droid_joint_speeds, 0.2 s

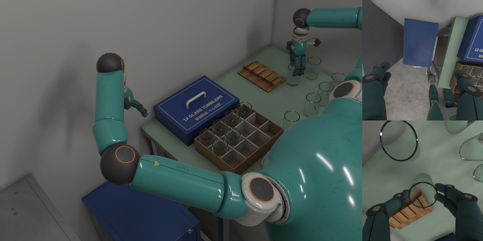R joints 77 108 -66 100 105 -75 -128, 425 -510 886, 0 0 -100, -77 64 0, 48, tips 0 -33 145, 12 32 147, -12 33 147. L joints 133 72 -89 84 -67 98 -49, 540 254 1075, 0 0 -100, 0 -100 0, 126, tips 0 75 145, 12 -74 147, -12 -74 147. Torso joints 411. Base. Camera -235 689 1968, 53 -45 -72, -70 -70 -8

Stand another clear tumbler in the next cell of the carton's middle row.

[0.14, 0.08, 0.18, 0.04, 0.08, -0.31, 0.05, 0.74, 0.000, 0.000, 0.000, 0.000, 0.000, 0.000, 0.000, 0.000, 0.000, 0.00, 0.00, 0.00, 0.00, 0.00, 0.00, 0.00, 0.00, 0.000, 0.000, 0.000, 0.000, 0.000, 0.000, 0.000, 0.000, 0.000, 0.000, 0.000, 0.000, 0.00]
